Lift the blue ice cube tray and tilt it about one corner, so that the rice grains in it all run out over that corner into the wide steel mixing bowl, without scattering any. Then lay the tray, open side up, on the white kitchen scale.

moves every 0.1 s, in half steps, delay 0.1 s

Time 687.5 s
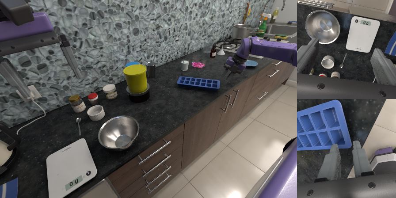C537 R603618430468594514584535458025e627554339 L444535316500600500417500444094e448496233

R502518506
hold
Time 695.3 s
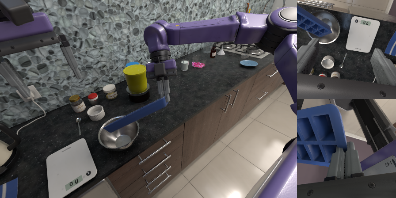C537 R508575340503585447597486483006e588529349 L444535316500600500417500444094e448496233

R493496490485506492500
R487492485474510485500
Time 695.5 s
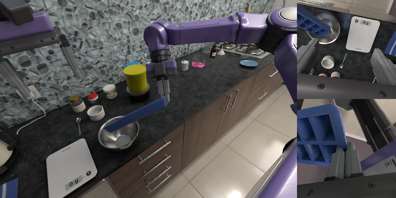C537 R507575340504584446597484483006e586529349 L444535315500600500417500444094e448496233

R482490485469514481500
R477488488464516480500
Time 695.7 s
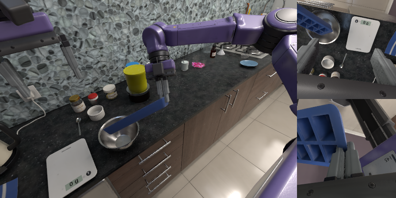C537 R506574339506579439596479481006e583530350 L444535315500600500417500444094e448496233

R477486493462518481500
R475484500462518481500
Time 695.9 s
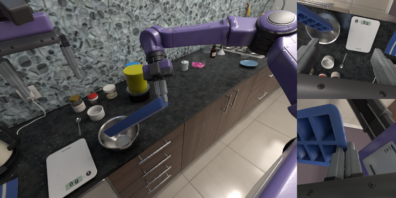C537 R504573338507570429593469479006e580532350 L444535316500600500417500444094e448496233

R476484504463518483500
R476484510465518484500
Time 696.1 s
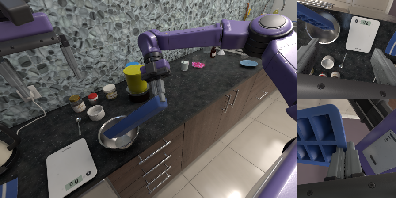C537 R502572338507564423590463478006e576534351 L444535316500600500417500444094e448496233

R475484514467520488500
R476484518467520488500
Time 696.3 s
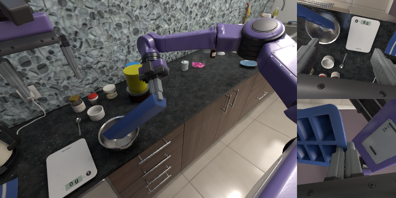C537 R500570339506555417587457478006e574536351 L444535316500600500417500444094e448496233

R480484521467520490500
R481484527469520489500
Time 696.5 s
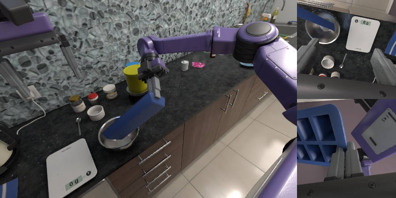C537 R498569341502545410584450477006e572538352 L444535316500600500417500444094e448496233

R482486529468520491500
R483488531468520491500
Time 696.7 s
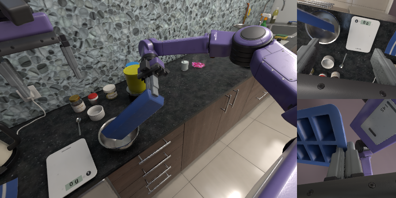C537 R497568343499539408581447477006e570540352 L444535316500600500417500444094e448496233

R485490532468520493500
R488492535467520494500
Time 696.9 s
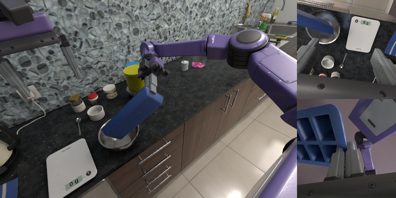C537 R495567345494530405579443477006e569543353 L444535316500600500417500444094e448496233

R493494536467520494500
R495498537467520496500
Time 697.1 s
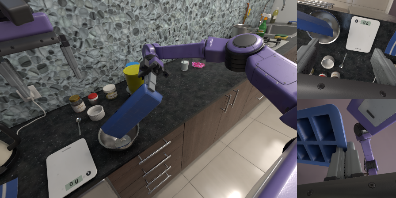C537 R494566348489521403576439478006e568546353 L444535316500600500417500444094e448496233

R497502537467520496500
R500506538466520498500
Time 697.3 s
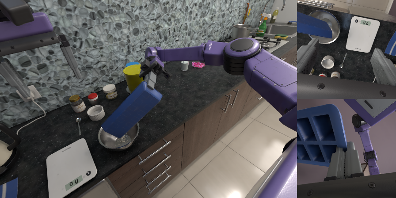C537 R494566351484512402574436480006e569549354 L444535316500600500417500444094e448496233

R502508539466518498500
R504510539468516500500
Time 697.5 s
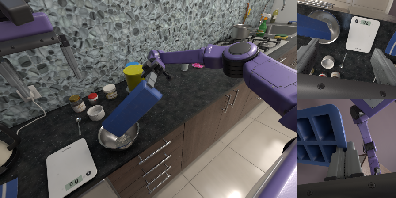C537 R494567355477500403572433483006e569552354 L444535316500600500417500444094e448496233

R505510534470514499500
R505510530475512500500
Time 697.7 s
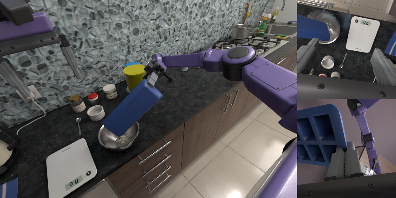C537 R494567358474493404572432485006e569555354 L444535316500600500417500444094e448496233

R505510523479510500500
R506508517485506500500
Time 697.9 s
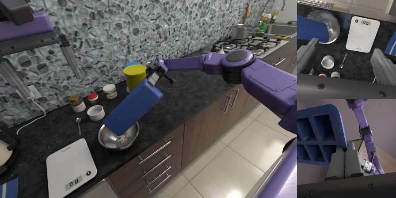C537 R495568360470486405571431488006e569557355 L444535316500600500417500444094e448496233

R504506511490504501500
hold
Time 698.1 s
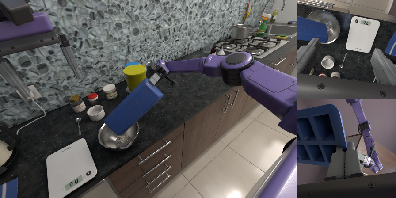C537 R495569362469482407571430489006e569559355 L444535316500600500417500444094e448496233

hold
hold
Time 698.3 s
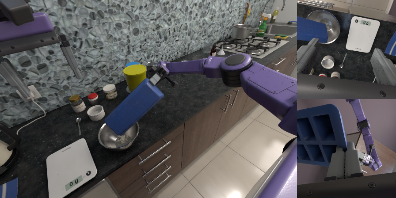C537 R495569362468481407571430490006e569559355 L444535316500600500417500444094e448496233

hold
R498496492506498500500
R497492484513494500500
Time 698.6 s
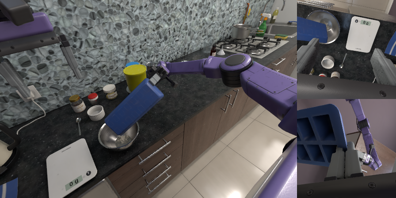C537 R495569362468481407571430490006e569559355 L444535316500600500417500444094e448496233

R493486473521490500500
R493484465529486499500
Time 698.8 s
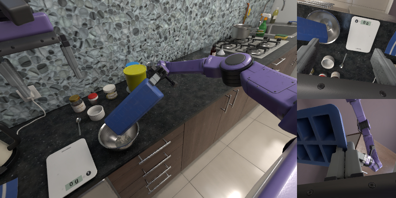C537 R495569361470485406571431488006e569557355 L444535316500600500417500444094e448496233

R492482456536484501500
R494484454540480502500
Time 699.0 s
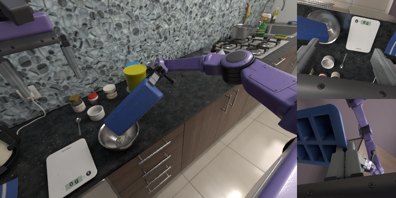C537 R494567357475496403572432484006e569554354 L444535316500600500417500444094e448496233

R496486455541478504500
R497490457542476506500
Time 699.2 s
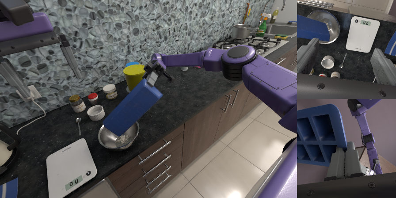C537 R493566353481507402573435481006e568549354 L444535316500600500417500444094e448496233

R500494460540476508500
R501496464540474508500
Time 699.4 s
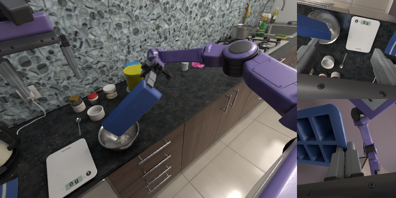C537 R493565350487519403576438478006e567546353 L444535316500600500417500444094e448496233

R505500469541474510500
R506502473541474510500
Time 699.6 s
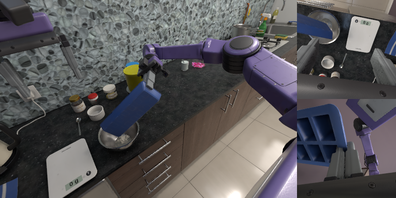C537 R494565347494530405579443477006e566542352 L444535316500600500417500444094e448496233

R507504477540474512500
R506506479538474513500
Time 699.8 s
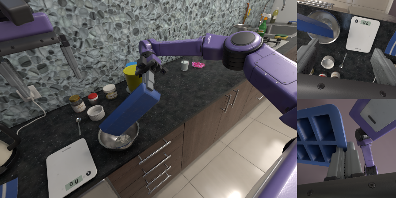C537 R494565345498538408581447477006e566539351 L444535316500600500417500444094e448496233

R505508484538474515500
R503510489539474517500
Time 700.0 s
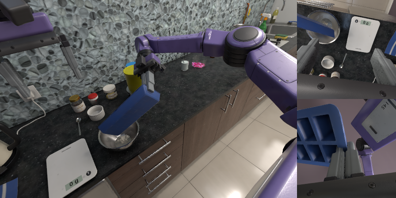C537 R494566344504548412585452477006e566536350 L444535316500600500417500444094e448496233

R499512492537476517500
R496512495538476519500
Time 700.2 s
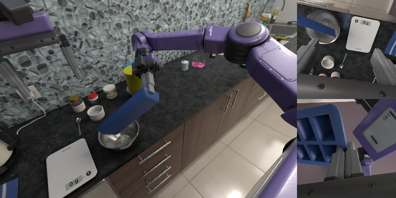C537 R495567343507558419589459479006e566533349 L444535316500600500417500444094e448496233

R491514499536476522500
R488514502536476522500
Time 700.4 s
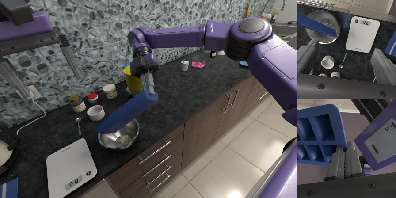C537 R494568342509567426592466481006e566531348 L444535316500600500417500444094e448496233

R480516502537478524500
R474518504535480524500
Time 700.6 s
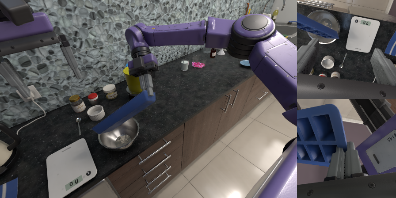C537 R493569342510575434595474484006e566529348 L444535316500600500417500444094e448496233

R463522503536480526500
R454524502534480529500
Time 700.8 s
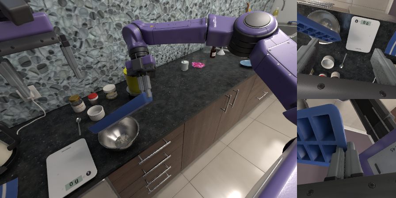C537 R491571343508582443598482488006e566529347 L444535315500600500417500444094e448496233

R445526499535482531500
R436528497535484531500
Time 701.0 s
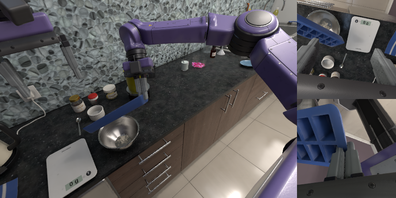C537 R487573343504588452599491492006e566528347 L444535316500600500417500444094e448496233

R424534491534486533500
R410538487534488533500
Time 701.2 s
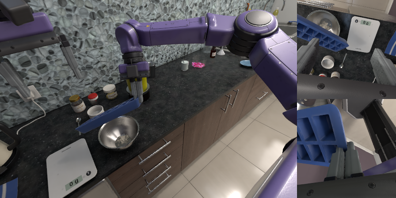C537 R482576343499592461600500497006e564529347 L444535316500600500417500444094e448496233

R394546477534490533500
R383550470532494534500
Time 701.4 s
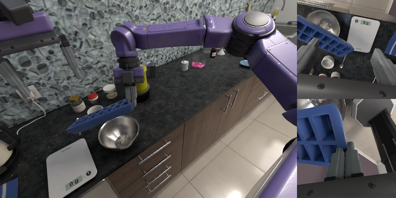C537 R474579342491595470600509501006e561530346 L444535316500600500417500444094e448496233

R378556461529496531500
R377558456526498529500
